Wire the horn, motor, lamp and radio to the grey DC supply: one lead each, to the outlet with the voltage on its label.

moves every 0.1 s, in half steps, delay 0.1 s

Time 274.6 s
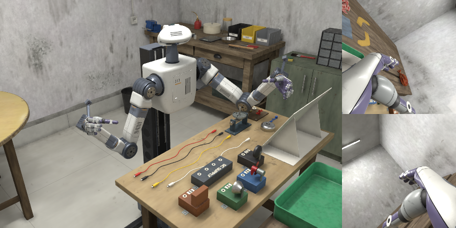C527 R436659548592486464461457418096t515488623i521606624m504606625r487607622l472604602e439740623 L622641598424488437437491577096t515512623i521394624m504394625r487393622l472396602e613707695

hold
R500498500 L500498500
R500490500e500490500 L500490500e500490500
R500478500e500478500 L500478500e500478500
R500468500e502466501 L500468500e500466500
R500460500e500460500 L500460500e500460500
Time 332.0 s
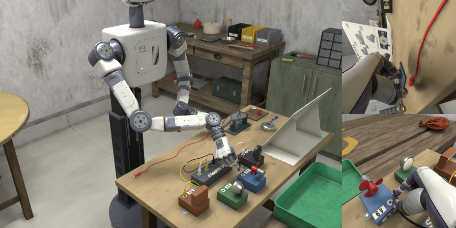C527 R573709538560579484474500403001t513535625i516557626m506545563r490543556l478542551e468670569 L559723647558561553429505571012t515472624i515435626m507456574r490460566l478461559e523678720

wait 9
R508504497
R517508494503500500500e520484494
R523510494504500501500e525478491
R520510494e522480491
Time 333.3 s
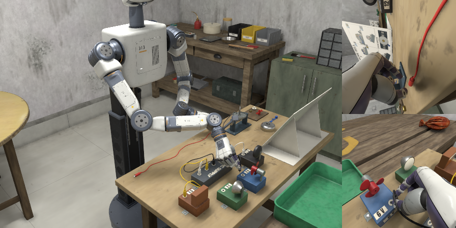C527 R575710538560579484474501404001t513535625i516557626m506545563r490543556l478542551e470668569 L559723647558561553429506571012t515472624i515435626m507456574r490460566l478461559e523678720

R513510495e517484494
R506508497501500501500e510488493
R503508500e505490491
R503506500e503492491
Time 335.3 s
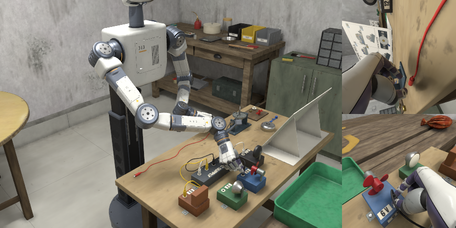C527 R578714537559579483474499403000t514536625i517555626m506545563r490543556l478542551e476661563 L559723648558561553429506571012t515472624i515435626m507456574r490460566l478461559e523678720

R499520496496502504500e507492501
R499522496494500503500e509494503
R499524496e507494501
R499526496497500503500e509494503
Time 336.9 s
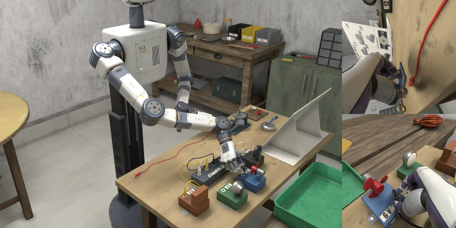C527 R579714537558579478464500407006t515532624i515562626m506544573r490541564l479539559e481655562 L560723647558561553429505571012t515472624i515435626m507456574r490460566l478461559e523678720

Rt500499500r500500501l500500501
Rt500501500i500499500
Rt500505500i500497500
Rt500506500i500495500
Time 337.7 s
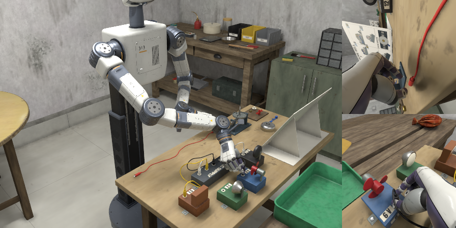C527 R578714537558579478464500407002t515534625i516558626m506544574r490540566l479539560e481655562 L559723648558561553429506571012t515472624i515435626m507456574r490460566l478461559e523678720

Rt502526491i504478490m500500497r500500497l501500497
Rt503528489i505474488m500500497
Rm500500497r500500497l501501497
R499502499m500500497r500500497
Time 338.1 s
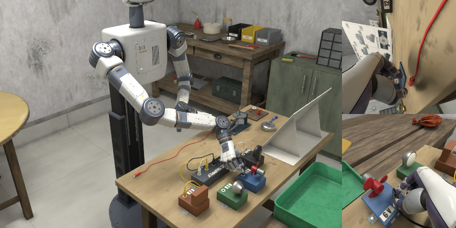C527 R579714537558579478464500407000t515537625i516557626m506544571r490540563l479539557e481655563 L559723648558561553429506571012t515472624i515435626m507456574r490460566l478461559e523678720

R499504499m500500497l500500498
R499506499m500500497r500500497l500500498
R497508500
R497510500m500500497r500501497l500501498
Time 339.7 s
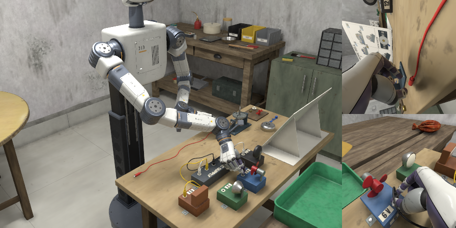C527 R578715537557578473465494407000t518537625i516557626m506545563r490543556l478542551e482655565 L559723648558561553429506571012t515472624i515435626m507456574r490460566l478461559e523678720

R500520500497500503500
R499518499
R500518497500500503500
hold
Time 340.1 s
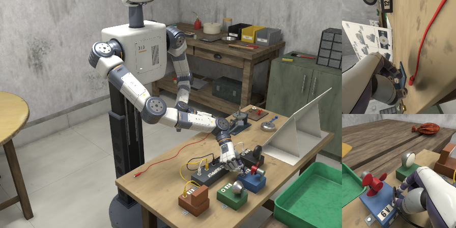C527 R578716537556578471465491407000t518537625i516557626m506545563r490543556l478542551e483656566 L559723648558561553429506571012t515472624i515435626m507456574r490460566l478461559e523678720

hold
R500512497504500501500 L504502499
R498506496507500498500
R498500496508500497500
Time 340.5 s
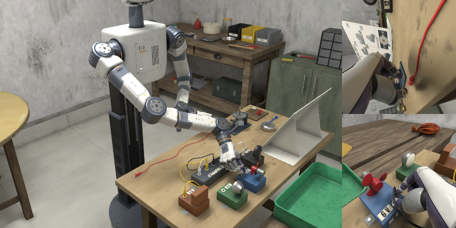C527 R578716537556578472465492407000t518537625i516557626m506545563r490543556l478542551e483656566 L559723648558561553429506571012t515472624i515435626m507456574r490460566l478461559e523678720

R500498497507500498500
R500498497
hold
hold
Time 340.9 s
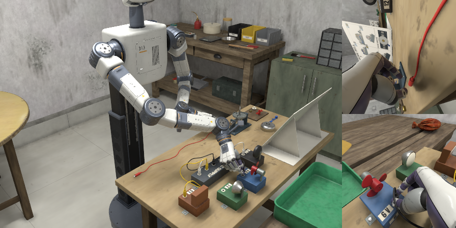C527 R578716537557578475465496407000t517536625i516557626m506545563r490543556l478542551e482656564 L560723648558561553429505571012t515472624i515435626m507456574r490460566l478461559e523678720

R499498499501500499500
Re493512507
R500500500e493520519
R500500500e493522524
Re495522523
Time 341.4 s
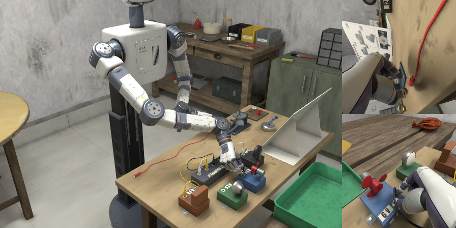C527 R578716537557578475464497407000t517536625i516557626m506545563r490543556l478542551e481658566 L560723648558561553429505571012t515472624i515435626m507456574r490460566l478461559e523678720

Rt501521491i504480491m500499501r500500501l501499501
Rt499507497i501494497m500498504r500499504l501498503
Rt498495499i499506499m500497508r500498508l501497506
Rt498492500i498508500m500499509r500499505l501498506
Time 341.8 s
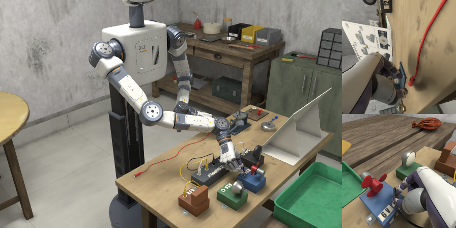C527 R578716537557578475464496407000t517536625i517557625m506544564r490542558l479541552e480660569 L560723648558561553429505571012t515472624i515435626m507456574r490460566l478461559e523678720

Rt498492500i498508501l500499504
Rt499494500i499504501m500501503r500500502l500500503
Rt500498500i500501500m500501502
R500500500r500500502 L500500500
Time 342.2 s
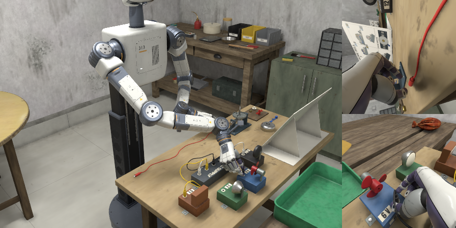C527 R578715537557578475464496407012t515527624i515566626m507543573r490541563l479539558e480660568 L559723648558561553429506571012t515472624i515435626m507456574r490460566l478461559e523678720

R496490502499498504500t500501500r500500502
R493476504499496510500
R483458506496492518500 L500498500500502500500
R473444508493488524500
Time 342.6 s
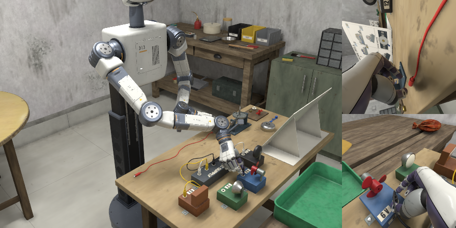C527 R577713537555580476466495406012t515528624i515566625m507544575r490541566l479539560e479660567 L560723648558561553429505571012t515472624i515435626m507456574r490460566l478461559e523678720

R454434511492484531500 L500498500
R434430514492480537500 L499496499
R415436516492480543500
R406446517492480543500 L500496500
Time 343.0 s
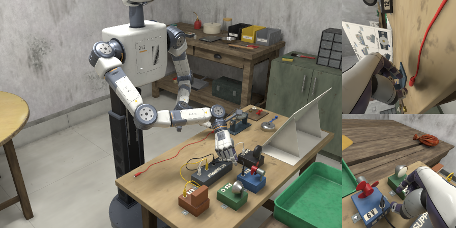C527 R568701540541588476478484404012t515528624i515566625m507544575r490541566l479539560e473660559 L560723648559561553430505571012t515472624i515435626m507456574r490460566l478461559e523677721

R399462519492480540500e448492447 L501496501
R394472518491480538500 L501496501
R389480518491480538500 L499496501
R390488519494482538500e436516477 L499496501
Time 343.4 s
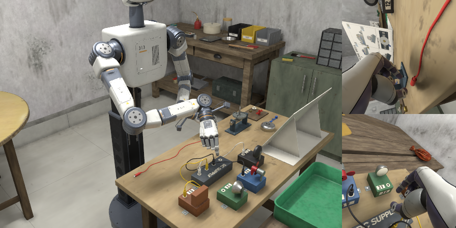C527 R547692543519595475497475403012t515528624i515566625m507544575r490541566l479539560e462659548 L560722648559561553430505571012t515472624i515435626m507456574r490460566l478461559e523677721

R407496519495484531500e429570540 L500496500500502500500
R427502513496490524500e434590572
R439506508496494518500e443574570 L500498500
R446504507496494516500e454550550
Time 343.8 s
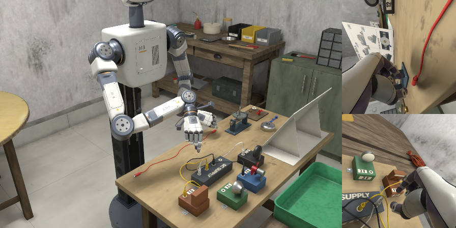C527 R528691546502596473514473405012t515528624i515566625m507544575r490541566l479539560e449669552 L560721648559561552431505572012t515472624i515435626m507456574r490460566l478461559e523677721

R439508508496492518500e450542546
R417514512492488526500e432542548
R396518516492484531500e412536546 L500502500
R387524519492482534500e403524535 L499504501
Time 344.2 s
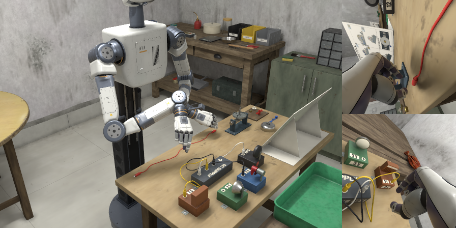C527 R514692548490595469523472407012t515528624i515566625m507544575r490541566l479539560e437678562 L560721648559561552431505572012t515472624i515435626m507456574r490460566l478461559e523677721

R387530519492482537500e401510519 L499504501500502500500
R391540518492482537500e401500516 L500504500
R396546516492482537500e397500532 L501504499
R400552515491482538500e398502552 L500504500
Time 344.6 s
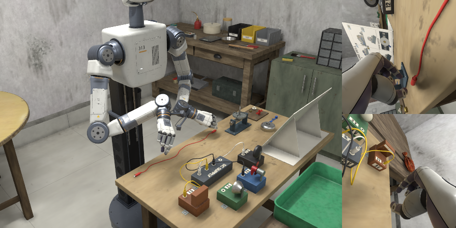C527 R491698551473588462542475413012t515528624i515566625m507544575r490541566l479539560e417681567 L560722648559561552431505572012t515472624i515435626m507456574r490460566l478461559e524677722

R407560516491480541500e402500564 L500504500
R417568514490478543500e414496567 L499504501
R430572513491480541500e431494566 L500504500
R449572510492482537500e457494548 L500504500
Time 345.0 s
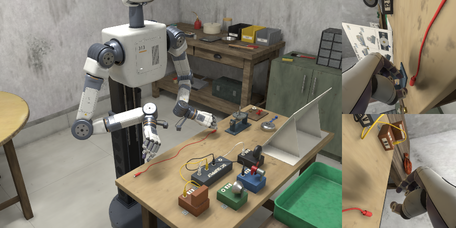C527 R472709553456575451559484421012t515528624i515566625m507544575r490541566l479539560e398681578 L560723648559561552431505572012t515472624i515435626m507456574r490460566l478461559e524677721

R470564508495484531500 L501504499
R486550503496490518500
R494536500497496509500
R499520501
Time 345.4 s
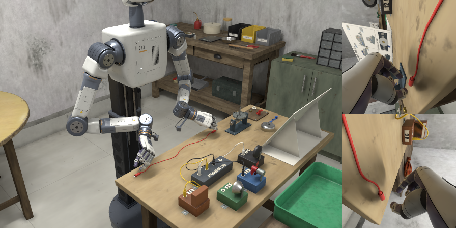C527 R464721554446562443570494428012t515528624i515566625m507544575r490541566l479539560e392680584 L560723648559561552431505572012t515472624i515435626m507456574r490460566l478461559e523677721

hold
R500500500501500499500
hold
hold
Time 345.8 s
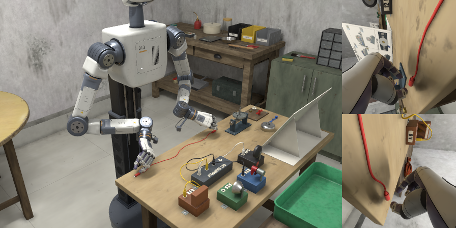C527 R464724555446561442570495429012t515528624i515566625m507544575r490541566l479539560e392680585 L560723648559561552431505572012t515472624i515435626m507456574r490460566l478461559e523677721

R500506500 L499508501
R500516500 L499518501
R500522500 L499526501
R500524500 L500526500
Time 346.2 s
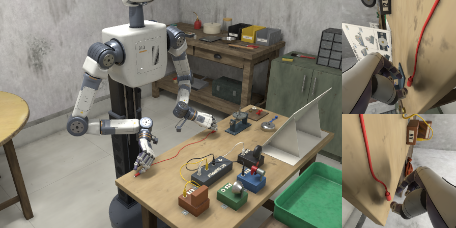C527 R463725554446562442570495429012t515528624i515566625m507544575r490541566l479539560e392680585 L560725648559561552431505572012t515472624i515435626m507456574r490460566l478461559e523677721

R500520500 L500522500
R500516500 L500516500
L500508500
R501504501 Lt502500500
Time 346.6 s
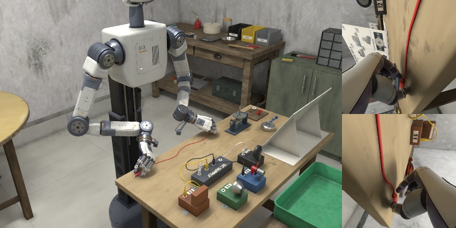C527 R463729554446562442570495429012t515528624i515566625m507544575r490541566l479539560e393681586 L559729648560561552431505572011t513472624i515435626m507456574r490460566l478461559e522678720

hold
Lt503500500
Rt503500501 Lt504500500
Rt502504500i500495500 Lt503495501i500506500
hold
Rt502506500i500495500 Lt502495500i500507499
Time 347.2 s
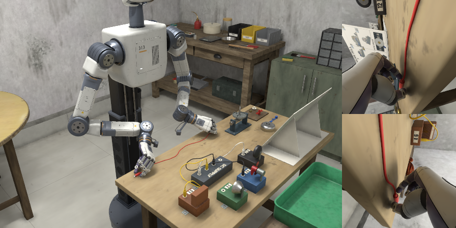C527 R464729555446562442570495429010t513529624i515565626m507544575r490541566l479539560e393681586 L559729648560561552431505572011t513472624i515436626m507456574r490460566l478461559e522678720

Ri501495500 L501504501t502492499i501507499
Rt502505500i501495500 Li501507500
Rt502505500i501494500 Lt502494500
Ri501493500 Lt502494498i501507497
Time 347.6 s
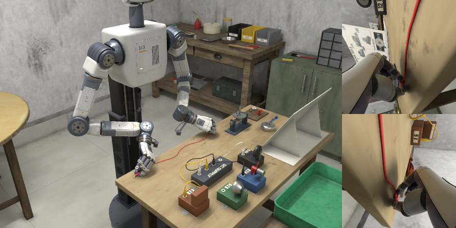C527 R464729555446562442570495429003t513534625i516559626m507544575r490541566l479539560e393681586 L559729647560561552431506572002t513466625i516442626m507456574r490460566l478461559e522678720

Rt502507498i501492497m500500499r500500499l500500499 Lt503486495i503514494m500500497r500500498l501499498
Rt503515494i503485493m500500497r500500497l500500498 Lt504479491i504522489r500500497
Rt504522491i504478489l501500497 Li504523490m500500497l501499497
R500496500501500499500m500500497r500500497 L499502501499498504500i503523490m500500497r500500497
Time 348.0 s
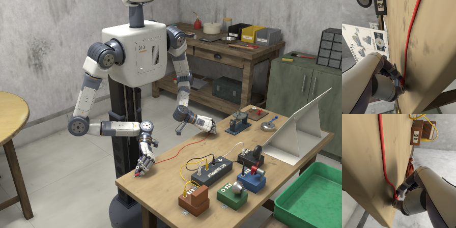C527 R464729555446562442570494429000t514535624i516557626m507544573r490541565l479539559e393681586 L560729648560561552431506572000t514463624i517442626m507456572r490460564l479460558e522678720

R500486500503502494500m500500497r500500497l501501497 L494496500494496506500m500500497r500500497l500500498
R503470497505504489500m500500497r500500497 L499480499489494506500t505482493m500500497l500500498
R507444493508508480500t504518493i501480491m500500497r500500497l500500498 L501458493479490508500t506485495i503518493m500500497r500500497l500500498
R517426488511512471500t504512496i499486494m500500497r500500497l500500498 L501442484472486509500t505491498i502511496m500500497l500499498
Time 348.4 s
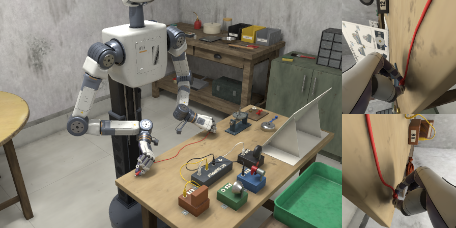C527 R464727554448565444569493428000t513537624i519557626m507544569r490541561l479540555e391680585 L559727647557565551429508570000t512464623i516443626m507456568r490460561l479460555e522678721

R532414481512518464500t504508498i499489497m500500497l500500498e508502489 L501432473465482511500m500500497r500499497l500499498
R547412471512520462500i501490497m500500497r500501497l500501498 L501430459462480514500m500500497l500499498e494510483
R561416462513520460500t503510497m500500497l500501498 L500434448459478514500i501510497r500499498l500499498e489520468
R570426459513518460500t502511497 L500440436459478514500
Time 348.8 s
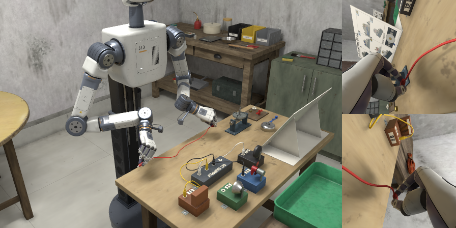C527 R470711551459580455558484420001t515535624i516557626m507544566r490541558l479540553e393680584 L559715642547579540421517559001t514466625i516444625m507456564r490459558l478459552e521678721

R577436457513518460500m500501498r499501499l500501499 L499448432461480512500
R584444453513518460500 L498452424461480512500t501489497m500499499r500498499
R587456450512516462500 L498460421461480512500
R591464449512516462500e587510487 L500466417461480512500
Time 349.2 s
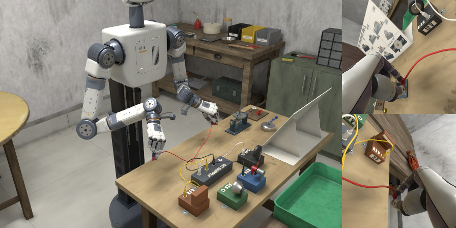C527 R486698543478592468542479411001t515535625i516557626m507545563r490542556l478541551e407685583 L558705628534591522412523541001t515465625i516443626m507455563r490458556l478458551e517684709

R594470449512518462500t501513496i502489496r500501499e587504487 L498472415461480512500
R597478449512518462500t502515495i503486495e582498479 L497478414461480512500e494514425
R597486449512516462500t502518494i503484494e568488455 L497484414461480512500e511508430
R597494449512516462500t503519493i503482492e555480442 L497490414461480512500t500487496i502512496e514506436
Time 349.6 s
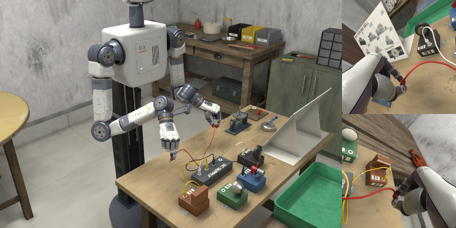C527 R506692533500598478525479405001t514535624i516556626m507545563r490543556l478541551e425686580 L558699610525597500405524521001t515465625i516443626m507455563r490457556l478458551e513688693

R595502447513518460500t503521492i503480491e547476442 L497498414459480514500e519502443
R592512450512518459500t503522492i502479491e542478454 L497504414458480512500t500489496i502510496e526498453
R588520452513518457500e536480462 L498510421458480512500e533496463
R584532456515520456500e528480468 L497516428456480514500t501487496i502512495e533494471
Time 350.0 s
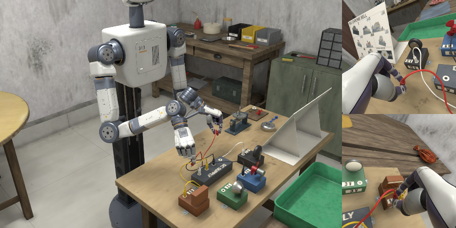C527 R526692523524596485508483402000t514535624i517556626m507545563r490543556l478541551e436682569 L557698591518595476402519501001t514465625i516443626m507455563r490457556l478458551e517689681

R577544460513520454500t506520492i497479490e521484476 L499526435455478515500t501485495i502515494e531494480
R563552466513520457500t511518493i496480490e512488484 L499532443456478514500t502483495i503517494e527494490
R545556476512516462500t509516494i496482491e503494489 L499534460462482511500t502481493i503518493e521496498
R531554485511512469500e498496490 L498532473471486510500t503479492i503520491e521496504
